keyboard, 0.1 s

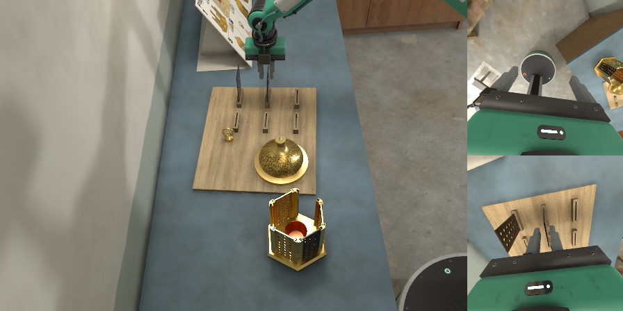R 7 902 963, 0 100 0, 99 0 -11, 20. L 302 625 89, 0 100 0, -65 0 76, 110. Base. Camera 1026, -8 80 59, 99 10 0

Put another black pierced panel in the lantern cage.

R> d1 x20
